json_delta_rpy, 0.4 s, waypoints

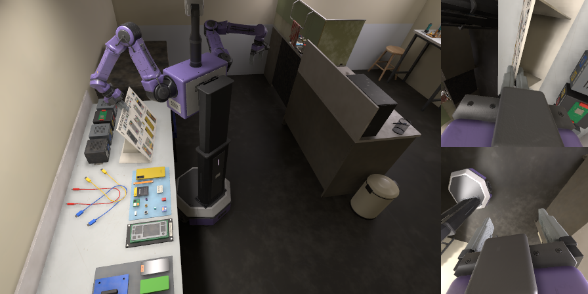R 78 -614 325, 0 0 -100, 0 -100 0, 94. L 282 345 249, -32 -37 -87, 56 66 -50, 7. Base. Camera -898 846 1154, 46 -54 -71, -72 -69 6

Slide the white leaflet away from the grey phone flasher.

{"right": {"position": {"x": 0.3, "y": 0.6, "z": 0.5}}, "left": {"position": {"x": 0.1, "y": -0.1, "z": -4.1}, "rotation": {"roll": -0.1, "pitch": 0.0, "yaw": 0.0}, "grip": 0.00}}
